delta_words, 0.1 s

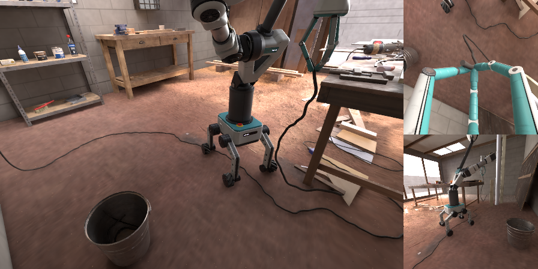R 361 141 625, 0 100 0, 79 0 -61, 6, tips 0 -7 199, 13 6 196, 5 5 191. Base. Camera 1009, -1 52 85, 100 3 0

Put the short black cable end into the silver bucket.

R right 2 away 1 tipaway 0 open 31t500533484i465480483m515484490 B503491490
